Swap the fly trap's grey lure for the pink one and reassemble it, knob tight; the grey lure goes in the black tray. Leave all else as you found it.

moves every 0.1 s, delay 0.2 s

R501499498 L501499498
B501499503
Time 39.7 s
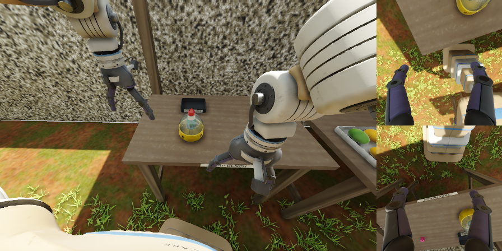C545 R531581286500600500405500531126t500426646i500574647e580496264 L452565332500600500595500468126t500575646i500426647e409488297 E518544

B502497510
B504494521
R501499499 L501498499 B507491531
B510488541
B512485550
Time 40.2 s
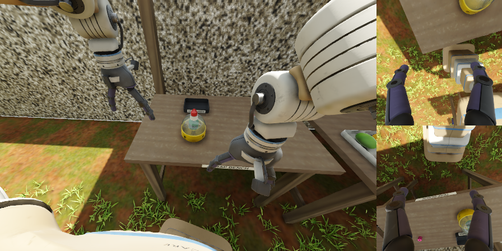C545 R531581285500600500405500531126t500426646i500574647e580497263 L452565332500600500595500468126t500575646i500426647e410488298 E518544

B513483557
B515481565
B517479571
B519477577
B519477579
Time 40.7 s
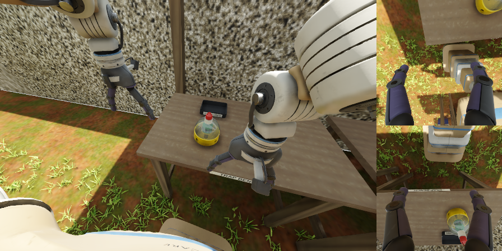C545 R531581286500600500405500531126t500426646i500574647e579497262 L452565332500600500595500469126t500575646i500426647e410488299 E518544

B519477580
B520476582
B520477581
B519477579
B518478575
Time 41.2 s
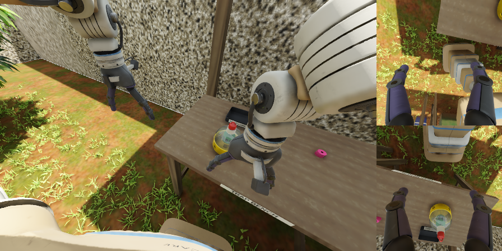C545 R531581286500600500405500531126t500426646i500574647e579497262 L452565332500600500595500469126t500575646i500426647e410488299 E518544

B516480568
B515482563
B513484556
B511486548
B509488538
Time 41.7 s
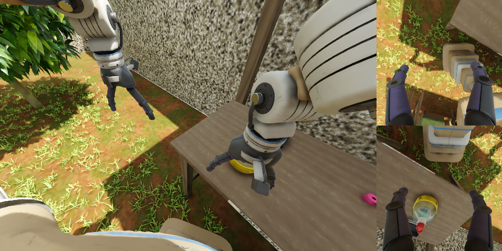C545 R531582285500600500405500531126t500426646i500574647e579496265 L452565332500600500595500469126t500575646i500426647e409488297 E518544

B506491527
B504495517
hold
hold
hold
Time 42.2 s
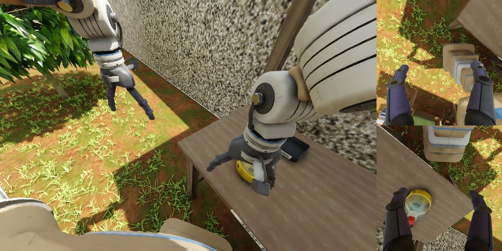C545 R531581285500600500405500531126t500426646i500574647e579496264 L452565332500600500595500469126t500575646i500426647e409488297 E518544

hold
hold
E493499
E471496
E439491
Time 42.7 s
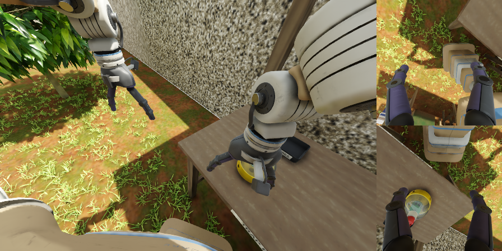C545 R531581286500600500405500531126t500426646i500574647e579496265 L452565332500600500595500469126t500575646i500426647e409488297 E518544

E405485
E379481
E363478
E360478
E371480
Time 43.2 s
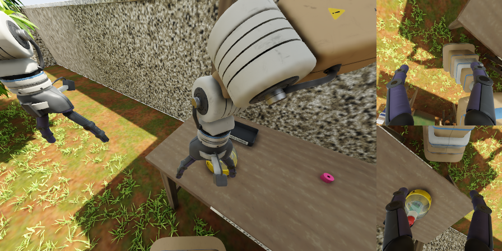C541 R506583293500600500400500491126t500426646i500574647e559498293 L415566304500600500600500509126t500575646i500426647e389489255 E494540

E396484
E430489
hold
hold
hold
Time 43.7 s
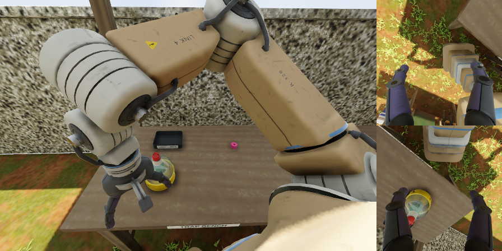C536 R469585286500600500422500437126t500426646i500574647e513500315 L387568245500600500578500563126t500575646i500426647e393491190 E461535

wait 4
Lt500502499i500498499
Lt500510494i500490495
Lt500519488i500480489
Lt500523483i500475484
Lt500519485i500480486
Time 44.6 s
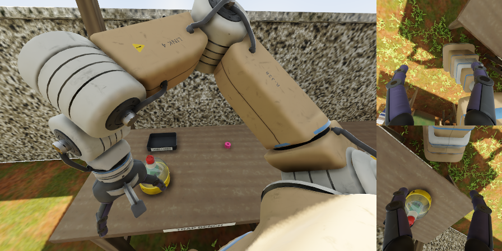C535 R467585285500600500424500435126t500426646i500574647e510500316 L386568241500600500576500565126t500577644i500424645e394492186 E459535

Lt500510491
hold
Lt500500499
Rt500501500i500499500 Lt500498501i500501500
R501499503500503500500t500512500i500488500 L504499502501501501500t500492507i500508505
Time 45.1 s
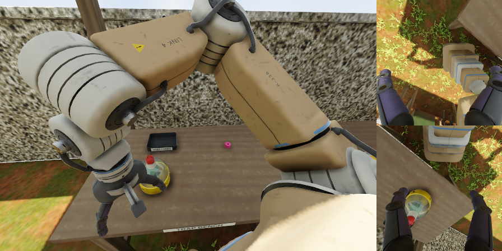C535 R467585285500600500424500435126t500426646i500574647e510500316 L386568241500600500576500565126t500602626i500398629e394492186 E459535

R501498508500507500500 L509501505502502501500t500491506i500514510
R500498518500516500500t500511499i500489499e507498505 L517504511503504503500t500495504i500506503
R498497529500525500500t500507499i500490499e511496506 L524507518506507505500t500496504i500504502
R497496540500534501500t500506500i500489500e512500511 L532510524508509506500t500498502
R496496546500541501500t500505500i500488500e511501511 L538512528510511506500t500499501i500503502
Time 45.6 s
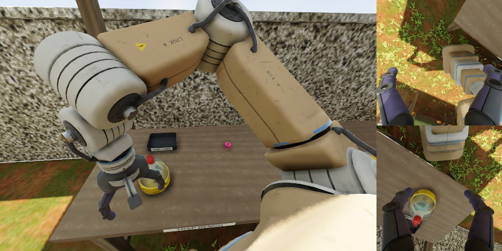C535 R467585291501600500414501449105t500439646i500560647e512500317 L391570245497600503579500562126t500594632i500408636e394492187 E459535

R496496551500545500500t500506500i500488500e509501508 L541513531511512506500t500499501i500501501
R495495552501545500500t500507500i500488500e505504507 L541514531512512506500t500499501
R495496548501542500500t500508500i500488500e501507507 L541514531512512505500
R496497543501538500500t500508500i500488500e498505503 L541514531512513505500
R497499534501531500500t500508500i500495500e497503500 L541514531513513504500
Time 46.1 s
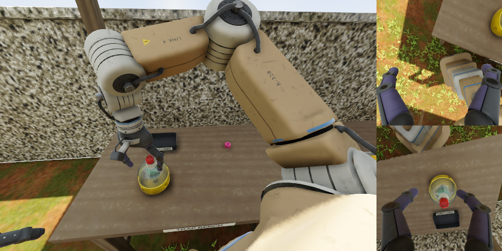C535 R463583316500600499403501523078t500449646i500543647e517500322 L410578260488597523590501544126t500591635i500409636e396491196 E459535

R498501525501523500500t500508500i500495500e496504500 L541514531513513504500
R499504515501514501500t500508500i500497500 L541514530513512503500
R500507506501507501500t500501500i500498500 L540514531513512503500
R501506501t500512498i500480495 L538516531514513502500
R501502499501500500500t500505500i500499500 L536520530515513502500e515521538
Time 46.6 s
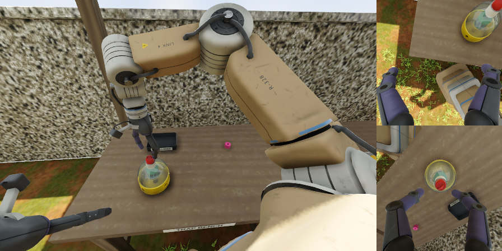C535 R462584330500600499422500563056t500461646i500534647e516503323 L431586278489588546597500523126t500591635i500409636e404492214 E459535

Rt500505500 L532525529515514502500e511529537
R500499498t500500501 L530530529516515501500
L525535528517515500500
Ri500501500 L519540526517515499500
L512541521516514499500e458579502
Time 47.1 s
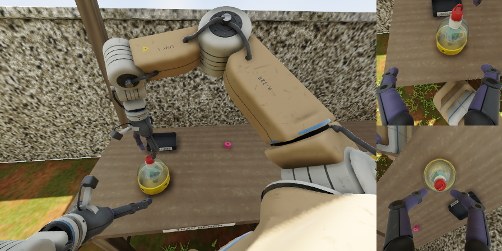C535 R462586331500600500423500563047t500467646i500531646e516503324 L448597293500575566600500501126t500591635i500409636e411505235 E459535

L506539517514512499500e463574493
L501530512511508499500
L499519507508506499500
L499510504
hold
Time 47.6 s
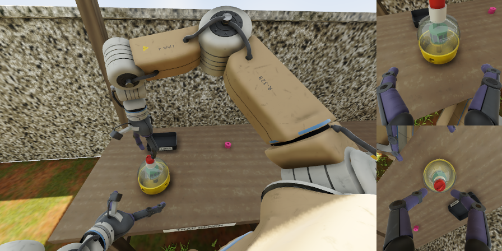C535 R462585330500600500422500563048t500467646i500532647e516503324 L456617304519556581598499478126t500591635i500409636e398539238 E459535

L499500500501501500500
hold
L500499499
hold
hold
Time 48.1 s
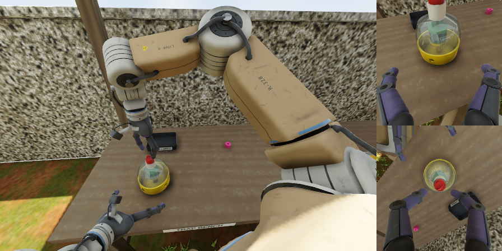C535 R462585330500600500422500563048t500467646i500532647e516503324 L455619305521553582597500475126t500591635i500409636e396544236 E459535

hold
R502498498 L501498498
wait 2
Rt500501500i500499500 Lt500499501i500503502
R501504498t500503499i500495499 L502500504502500500500t500495504i500507505
R501510498t500510498i500486497 L504502510504500499500
R502514499t500504499i500494499 L506505519507499498500t500495504e511517508
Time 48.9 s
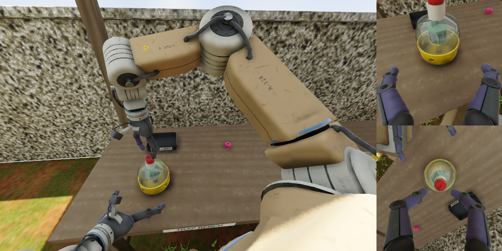C535 R462585330500600500422500563047t500468646i500532647e516503324 L456619305521553582597500475126t500590636i500410637e396544236 E459535

R502516499t500499501i500503501 L508509527510499498500t500493503i500511505e522519516
R501515499 L510511532512500497500t500498501i500501500e530521520
R501512499 L510511532513500497500e531525517
R501506498 L508508528511500498500
Rt500499500 L506507522508500498500
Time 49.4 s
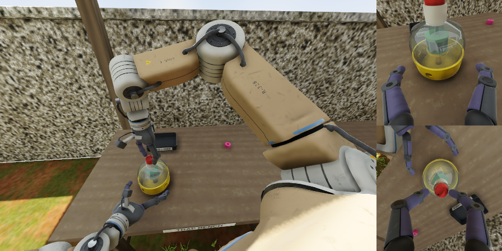C536 R462594330500600500423500563041t500470646i500528646e516508326 L459624318523539589597500476126t500583641i500420642e404553242 E459535

L504505515
L503503509502500500500
L501501504
hold
hold
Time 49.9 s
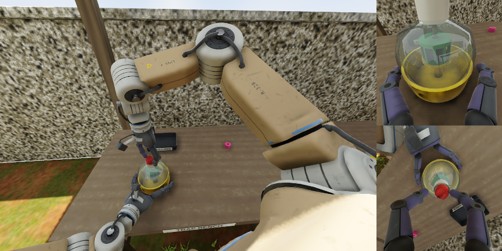C536 R462595330500600500422500563043t500469646i500530647e515509327 L462627328523529593597500476126t500584640i500417641e413562245 E459535

hold
L500498499t500496503i500503503
hold
Lt500496503i500505503
Lt500496502i500507504
Lt500496502i500508503
Lt500496502
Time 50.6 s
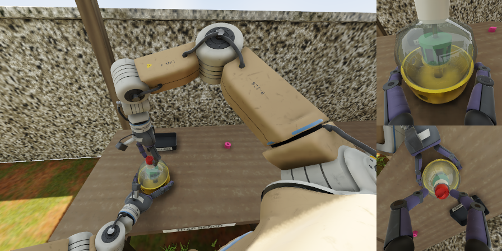C536 R462595330500600500422500563044t500469646i500530647e515509327 L462627328523529593597500476126t500580643i500419643e413563245 E459535

Li500501500
Lt500497501i500498499
Lt500496501
Lt500496500
Lt500495500i500498499
Lt500498501i500502501
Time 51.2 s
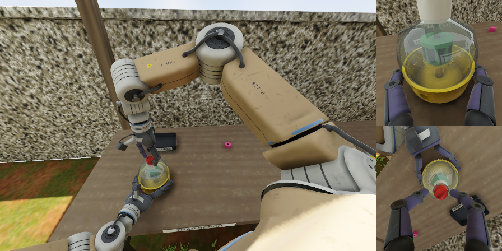C536 R462595330500600500422500563044t500469646i500530647e515509327 L462627328523529593597500476126t500573646i500424645e413563245 E459535

Lt500494503i500511504
Lt500488504i500521506
Lt500484504i500524506
Lt500484504
Lt500480503i500526507
hold
Lt500481502
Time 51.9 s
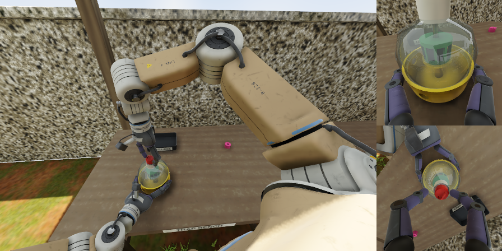C535 R462595330500600500422500563044t500469646i500530647e515509327 L462627328523529593597500476126t500570647i500427646e413563245 E459535

hold
hold
R500499501500499500500t500505500i500495500
R499499504500498500500
R499499502500498500500t500505500i500495500
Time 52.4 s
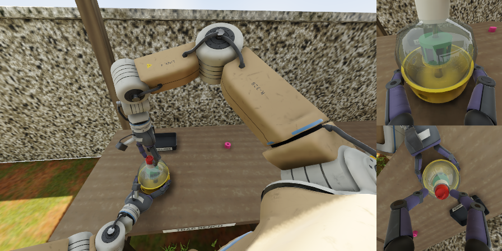C536 R462595330500600500422500563043t500469646i500530647e515509327 L462627328523529593597500476125t500568646i500426646e413563245 E459535

R500498500500498500500t500505500i500495500
R501498498500497500500t500505500i500495500
R501498498500496500500t500505500i500495500
R500499498500490500500t500505500i500499500
R500499499500481500500t500505498i500491497
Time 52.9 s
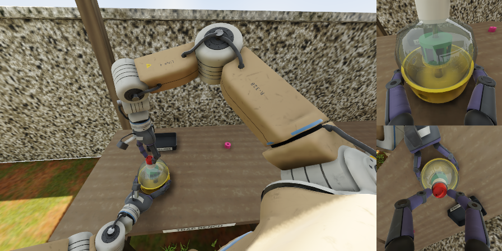C536 R462595331500600500419500559029t500478646i500524647e515509327 L462627328523529593597500476125t500568646i500426646e413563245 E459535

R500499499501466500500t500511495i500481493
R500499499501453500500t500516493i500474489e497492492
R501499499500446500500i500476490
R501498498500442500500i500476491
R501499498500442500500t500513496i500480493e498501499
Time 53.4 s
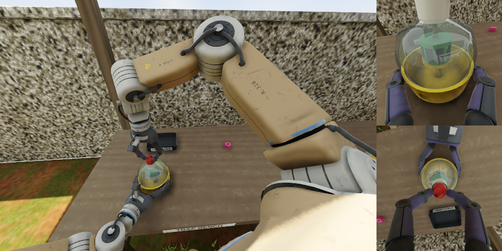C535 R462595331500600500400500506025t500480645i500521646e515506325 L462627328523529593597500476125t500568646i500426646e413563245 E459535

R501499498500442500500t500508498i500486496
R501500499500443500500t500504499i500493498e498503500
R501500499500443500500e497504501
R501499499500443500500e497503501
R501499498500442500500e497502500 Li500525506
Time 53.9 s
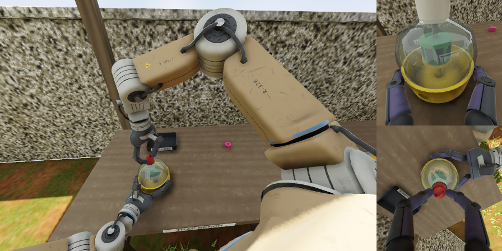C535 R462595331500600500439500421025t500479646i500521646e515504324 L462627328523529593597500476125t500569646i500426646e413563246 E459535

R501500498500442500500e497502499
R501500498500443500500e497502499
R501499499501443500500i500493498e497503500
R501499499501442500500e497503501
R501500499500441500500
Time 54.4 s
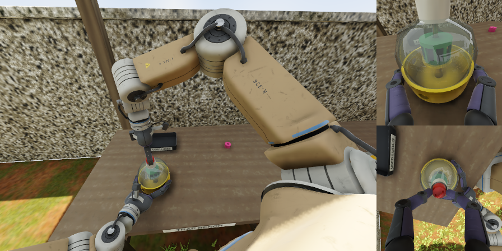C535 R462595331500600500548500412026t500479646i500521646e515504324 L462627328523529593597500476125t500569646i500427646e413563246 E459535

R500500498500441500500e497501499
R501499498500441500500e498503500
R501500498500441500500e498503500
R501500498500442500500e498503501
R501499498500443500500
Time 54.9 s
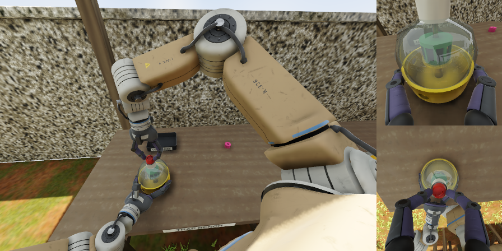C535 R462595331500600500600500501025t500479646i500521646e515504324 L462627328523529593597500476125t500569646i500427646e413562245 E459535

R501500499500443500500e497501499 Lt500481504i500523506
R501500499500447500500e497505502
R501500499500459500500
R501500499500473500500
R501500499500486500500
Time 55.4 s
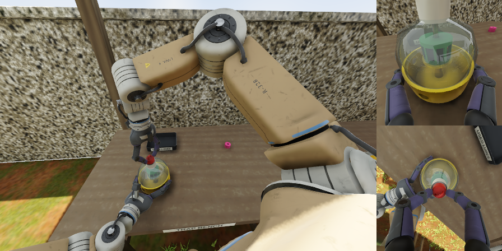C535 R462595331500600500553500585025t500479646i500521646e515504324 L462627328523529593597500476125t500569646i500427646e413563246 E459535

hold
hold
R501499499500500500500
hold
hold
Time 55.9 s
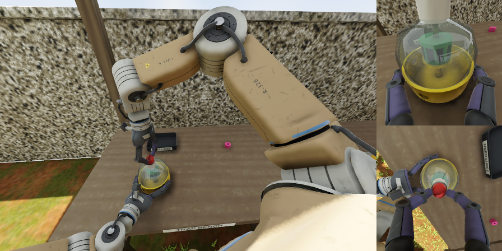C535 R462595331500600500537501593025t500479646i500521646e515504323 L462627328523529593597500476126t500569646i500427646e413563246 E459535

hold
R501499499500500500500
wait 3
Ri500494499
R500499499501502500500t500503499i500497499 Lt500480504i500522506
R500500499501504500500t500499500i500501500
R501500498500511500500t500497500i500502500
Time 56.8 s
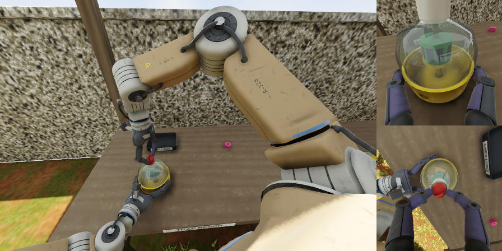C535 R462595331500600499536501593025t500479646i500521646e515504323 L462627328523529593597500476126t500569646i500427646e413563246 E459535

R501500499500520500500t500496500i500504500
R500500499500535500500t500496500i500504500
R500499498500548500500t500497500
R500499498500555500500t500498500
R501499499500557500500t500498500i500502500
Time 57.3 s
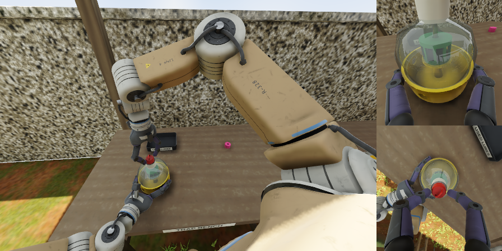C535 R462595331500600500571500571034t500474646i500525646e515505324 L462627328523529593597500476126t500568647i500426646e413563245 E459535

R500499499500557500500
R500499498500559499500e496506501
R501499498500558499500
R501499498501558500500e497501499
R501499499500558500500
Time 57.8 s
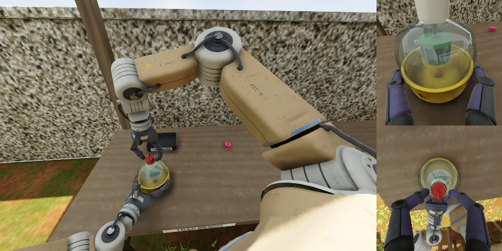C536 R462595331500600499599500484039t500472646i500527646e515510328 L462627328523529593597500476126t500568647i500426646e413563245 E459535

R500499498500560500500e497500498
R500499499500559500500e497499497
R500499498500558500500e497500498
R501499498500559500500e497502499
R501499499500558500500e497502499
